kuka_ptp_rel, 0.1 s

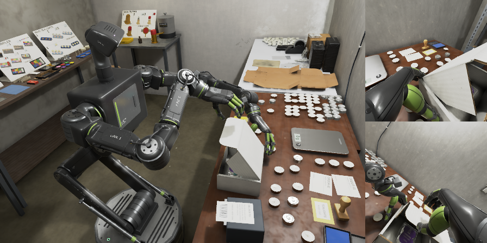R joints 84 7 -64 103 30 -98 66, 519 72 244, 36 7 -93, 92 16 36, 50, tips 15 14 124, 21 79 125, 4 80 125, -13 80 122, -28 82 109. L joints 69 41 -70 73 101 -47 16, 610 137 59, -17 -59 -79, -97 26 1, 96, tips 15 12 123, 21 -100 126, 4 -106 125, -13 -107 121, -28 -104 102. Torso joints 286. Base. Camera 724 -755 761, -38 76 -54, 91 40 -8

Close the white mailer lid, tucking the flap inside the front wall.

R: PTP_REL {A1 2.03, A2 -1.61, A3 -0.15, A4 -5.18, A5 2.59, A6 -0.11, A7 -0.47}
R: GRIP(50.6)
L: PTP_REL {A1 0.41, A2 0.12, A3 0.03, A4 0.26, A5 -0.08, A6 -0.33, A7 0.44}
SET_torso({t1 -4.1})
